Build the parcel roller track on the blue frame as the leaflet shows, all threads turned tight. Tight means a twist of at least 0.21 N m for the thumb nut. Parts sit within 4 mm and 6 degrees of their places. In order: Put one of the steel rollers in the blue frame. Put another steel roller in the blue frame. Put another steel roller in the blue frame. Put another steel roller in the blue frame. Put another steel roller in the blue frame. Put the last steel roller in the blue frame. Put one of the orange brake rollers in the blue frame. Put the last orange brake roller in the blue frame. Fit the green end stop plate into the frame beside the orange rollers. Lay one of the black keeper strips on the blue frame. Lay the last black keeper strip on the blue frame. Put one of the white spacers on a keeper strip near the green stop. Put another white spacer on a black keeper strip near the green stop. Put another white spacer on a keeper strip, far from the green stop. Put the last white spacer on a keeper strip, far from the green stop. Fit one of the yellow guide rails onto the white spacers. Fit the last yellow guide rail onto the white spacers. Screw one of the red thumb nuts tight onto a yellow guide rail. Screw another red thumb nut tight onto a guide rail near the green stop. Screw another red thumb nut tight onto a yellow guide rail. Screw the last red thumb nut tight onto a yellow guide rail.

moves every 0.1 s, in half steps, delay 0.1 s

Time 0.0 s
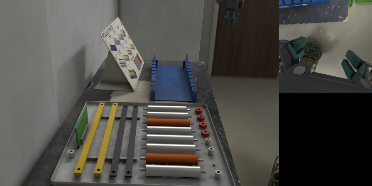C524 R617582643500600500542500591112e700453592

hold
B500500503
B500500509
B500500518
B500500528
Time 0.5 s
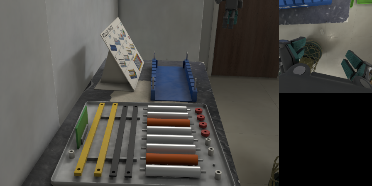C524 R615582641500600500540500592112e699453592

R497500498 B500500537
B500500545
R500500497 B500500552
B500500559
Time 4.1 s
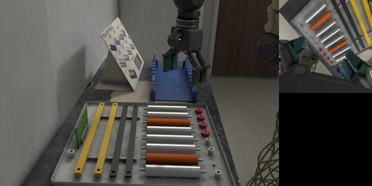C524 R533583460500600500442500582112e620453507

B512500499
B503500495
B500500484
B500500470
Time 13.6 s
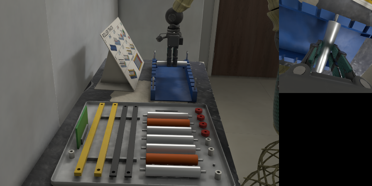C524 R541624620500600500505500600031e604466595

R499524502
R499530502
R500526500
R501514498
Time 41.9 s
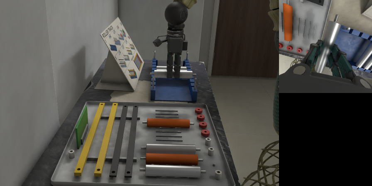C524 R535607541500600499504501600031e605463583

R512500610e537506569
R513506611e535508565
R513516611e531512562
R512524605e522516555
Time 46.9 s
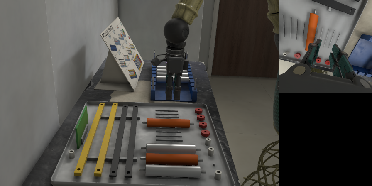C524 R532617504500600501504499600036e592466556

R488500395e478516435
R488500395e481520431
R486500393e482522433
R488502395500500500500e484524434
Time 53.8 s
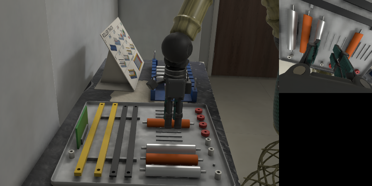C524 R528619457500600500503500600042e581477528

R496530465
R499524474
R499514484
R500508490
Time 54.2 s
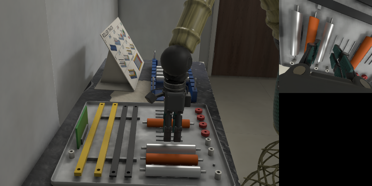C524 R527625450500600501503499600042e578482519

hold
hold
hold
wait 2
R500504500
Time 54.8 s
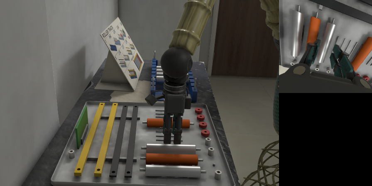C524 R527626449500600500503500600042e578483518

R500510500
R500524500
R502536501
R502540501e483520490
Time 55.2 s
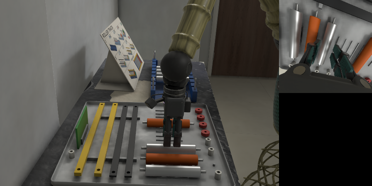C524 R527630449500600500503500600042e577484517

R500538500
R500528500
R500514500
hold
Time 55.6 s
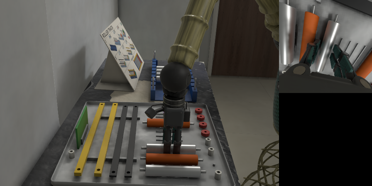C524 R527637449500600500503500600042e574488514

R500500500
hold
hold
R500498500500500500460
R500498500500500500460
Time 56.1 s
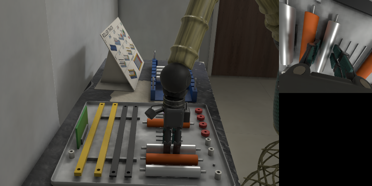C524 R527637449500600500503500600042e574489514

R500500500500500500460
R500500500500500500469
hold
R500494500
R500482500
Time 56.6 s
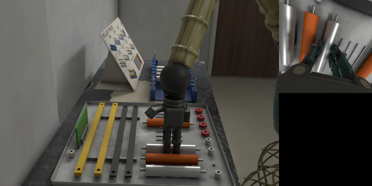C524 R527637449500600500503500600031e574489514

R500460500
R500442503
R504428518
R505420534e530454557
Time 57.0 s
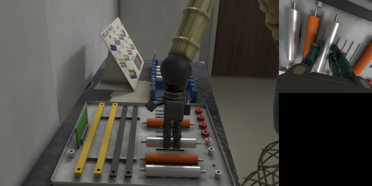C524 R527629450500600500503500600031e577484517

R509426559e529454573
R510442581e530458578
R509456593e530462581
R510468599e527468582
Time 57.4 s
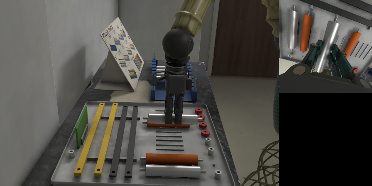C524 R528614462500600500503500600031e583474532

R512478603e527472579
R512484603e528476577
R514488604500502500500e526480576
R512492605e526484576
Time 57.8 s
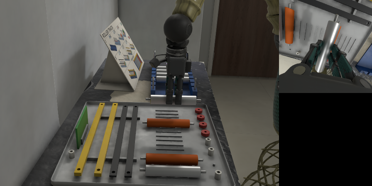C524 R530608484500600500503500600031e589468550

R512496605e526488573
R512500605e527490572
R512500603e528494570
R511498604e530496571
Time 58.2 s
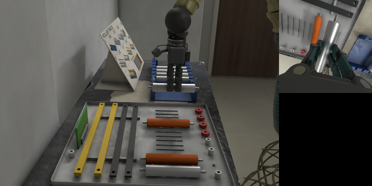C524 R533608507500600499504501600031e595465567

R512498605e533496571
R512500605e533498571
R512500605503502500500e535502570
R512500605
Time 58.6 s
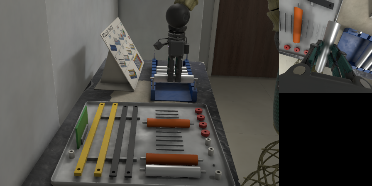C524 R535607530500600499503501600031e602464584

R511504604
R512508603
R512516600e529514563
R509526596
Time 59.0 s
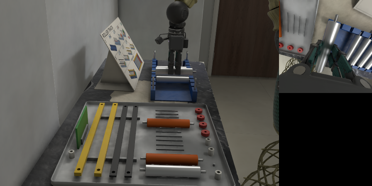C524 R537609553500600499504501600031e610466600

R507540582
R505548558
R504548532
R501542513
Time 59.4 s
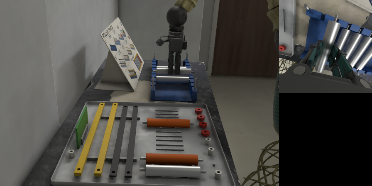C524 R539617570500600499504501600031e611470610

R500528503
R500514500500502500500e488506503
hold
hold
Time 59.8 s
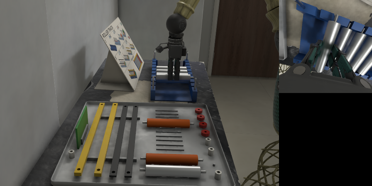C524 R539624572500600500505500600031e606472608

hold
hold
hold
hold
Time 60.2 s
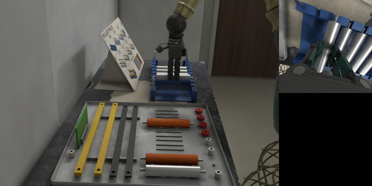C524 R539624572500600500505500600031e605472609

R500506500
R501514498
R500524497
R498528499
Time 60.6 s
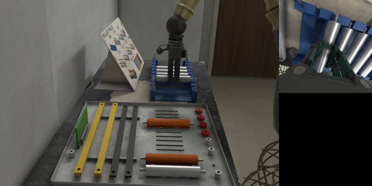C524 R539626572500600500505500600031e604472608

R500524500
R501514498
R501506498
hold
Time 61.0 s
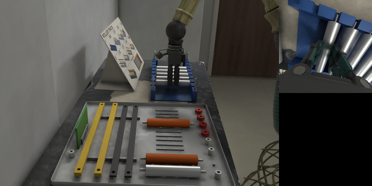C524 R539631572500600500505500600031e599474606

hold
R500498500500500500510
R501498498500500500505
hold
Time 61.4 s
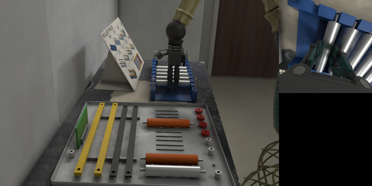C524 R539631572500600500505500600038e599474606

R500500500
hold
hold
hold
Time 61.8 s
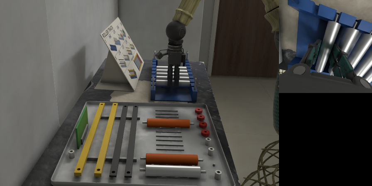C524 R539631572500600500505500600036e599474606

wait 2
R501492498
R501480498
R501460496
R498444489e544486515
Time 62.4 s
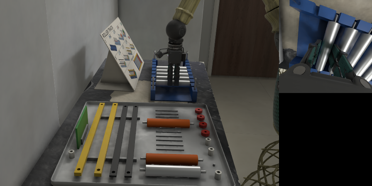C524 R539629572500600500505500600036e601473606

R495444459e531482495
R492456425e506480465
R489474403e481484441
R489488393500498500500e468488432
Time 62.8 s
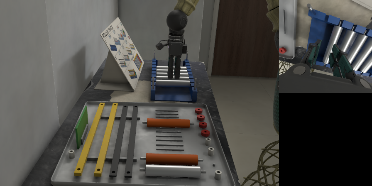C524 R538618563500600500505500600036e607469604

R489496393e460492429
R489500393e461496427
R490500391e463498429
R490500391e466502428
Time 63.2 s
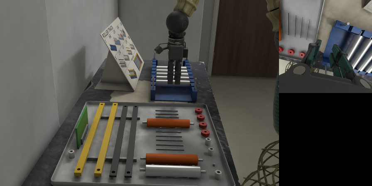C524 R536616540500600500505500600036e599467587

R490500391e466504428
R489500393e469506428
R489500393e471508427
R487500392e471510427
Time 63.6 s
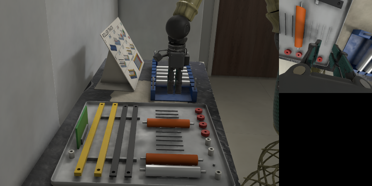C524 R534616516500600500505500600036e592467570

R489500393e473512428
R489502393e476514428
R487500392499498502500e479518428
R487500392
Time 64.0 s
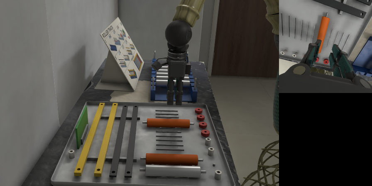C524 R532616493500600500505500600036e587469553

R489500393
R489500393
R489500393e479526433
R489500393
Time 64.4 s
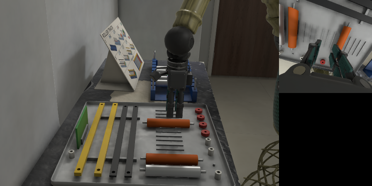C524 R530616469500600500504500600036e584473536

R488500395
R489500393
R490500394e474540447
R490504399e460550463
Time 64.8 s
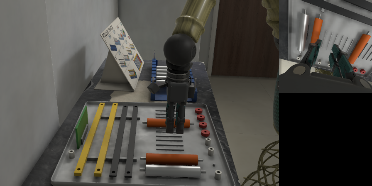C524 R528616445500600500504500600036e581480520

R487514412498498499500e452554470
R491524424e458552469
R495534449499500502500e462546480
R497538480e466538500
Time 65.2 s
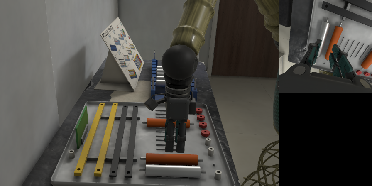C524 R526619425501600500503500600036e572491512

R498528496e476524505
R500516500
hold
R502502501
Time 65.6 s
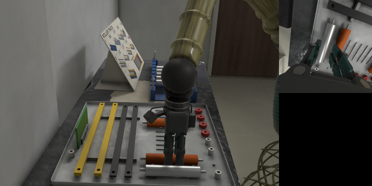C524 R526625422500600500503500600036e567497511

hold
hold
hold
hold
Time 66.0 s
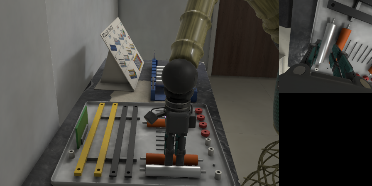C524 R526626422500600500503500600036e567497511

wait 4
R500504500500500500506
R500510500
R500524500
R500538500
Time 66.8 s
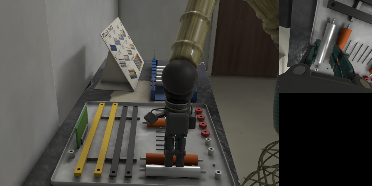C524 R526627422500600500503500600042e567497511

R500544500e477530498
R500540500e467534511
R500526500e477524508
R501512498
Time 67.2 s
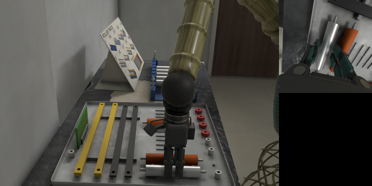C524 R526635422500600500503500600042e562503510

R501504498
hold
hold
hold
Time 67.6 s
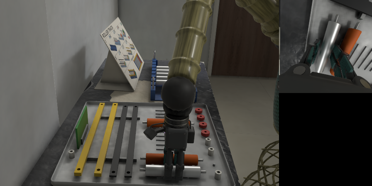C524 R526637422500600500503500600042e561505510

hold
hold
R500500500500500500460
R500500500500500500460
R500500500500500500460
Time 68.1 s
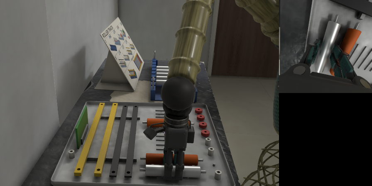C524 R526637422500600500503500600042e561504510

R500500500500500500469
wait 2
R501494498
R501486498
R502468501
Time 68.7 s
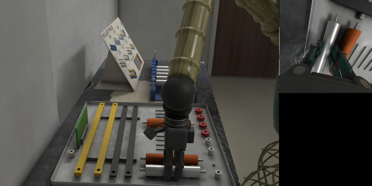C524 R526637422500600500503500600031e561504510

R500448503
R500426510e515466531
R502410521e519456546
R507410542e523448561
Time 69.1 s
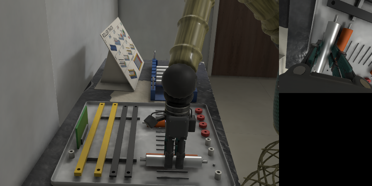C524 R526626423500600500503500600031e564499514

R509416566e525444575
R510430584e525446585
R509446596e524454589
R509460603e525460592
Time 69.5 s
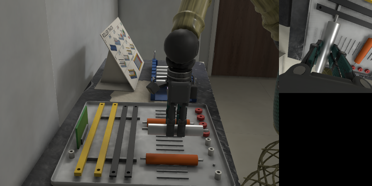C524 R527608436499600500503500600031e569487530

R511470607e525466595
R513478608e525470592
R512486613e526476593
R512490613e527480592
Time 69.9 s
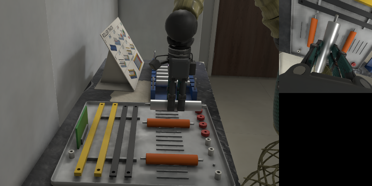C524 R529601459499600499503501600031e575479551

R512494613501502498500e529484593
R512496613e530488591
R512500613e533492591
R510500611e533496591
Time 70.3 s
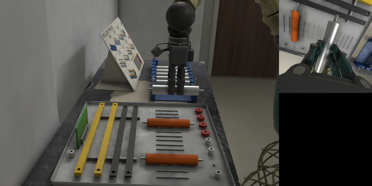C524 R532600483500600499504501600031e581475572

R510500611e536498590
R513500611e540500588
R513502611e541506589
R510506611e544510589
